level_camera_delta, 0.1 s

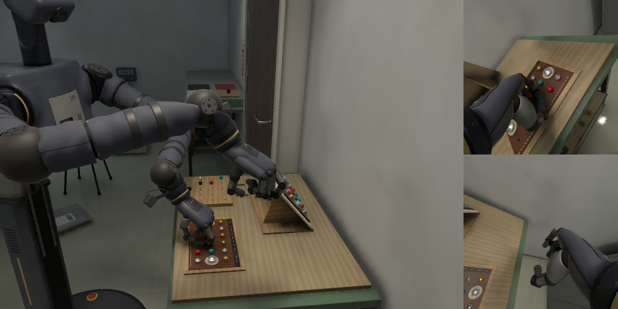R 52 372 639, 0 100 0, 98 0 -20, 28, tips 16 17 107, 16 77 108, 6 43 74, -10 40 66, -21 39 59. L -88 606 793, 0 100 0, -93 0 36, 3, tips 18 -34 106, 18 -58 108, 6 -45 62, -10 -42 56, -22 -42 51. Base. Camera 625, 0 39 92, 100 -1 0

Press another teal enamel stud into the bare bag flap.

R500500500500500500501t500500499i500500500m500500500r500500500l500500499 L500503500500500500497t501492496i502509495m500501501r500500500l500500500 B500500500
